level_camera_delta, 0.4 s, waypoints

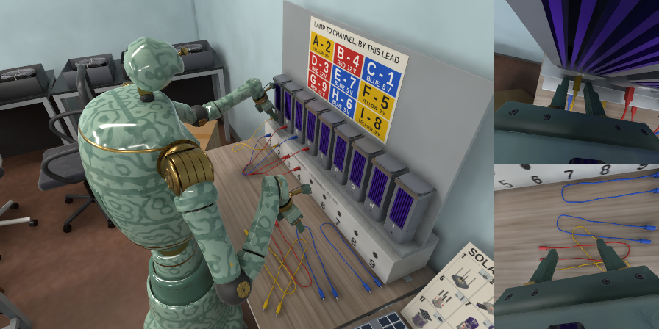R 109 830 716, 32 93 19, 50 1 -86, 71. L 84 802 1372, 45 87 18, 37 0 -93, 28. Base. Camera 981, -4 63 78, 100 6 0

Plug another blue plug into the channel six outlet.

R553520463501549496456 L477487491499500501500 B500500500
